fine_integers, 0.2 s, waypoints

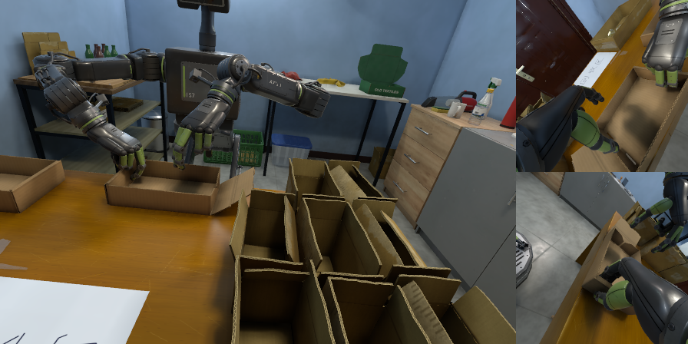R 523 -108 25, 2 6 -100, 3 100 6, 4, tips 16 38 124, 23 57 123, 5 57 125, -10 43 54, -22 41 51. L 575 73 116, 7 -4 -100, -87 48 -8, 87, tips 15 5 124, 24 -95 126, 6 -98 125, -10 -40 66, -21 -39 60. Base. Camera 1134 191 384, -89 5 -46, 0 99 11
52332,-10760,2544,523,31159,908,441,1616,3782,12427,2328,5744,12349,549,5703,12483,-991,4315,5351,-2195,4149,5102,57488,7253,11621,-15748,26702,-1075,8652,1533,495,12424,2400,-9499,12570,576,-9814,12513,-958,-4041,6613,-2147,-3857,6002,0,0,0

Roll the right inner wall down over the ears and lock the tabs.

51968,-11154,-3,621,31628,722,0,1712,5689,11719,2276,5427,12243,517,4889,12151,-1008,4333,5630,-2143,4152,5185,58899,5148,12018,-13678,27924,-1532,7093,1517,-467,12492,2412,-9050,12498,629,-9178,12505,-991,-4044,6651,-2124,-3861,5970,-6,-3,0
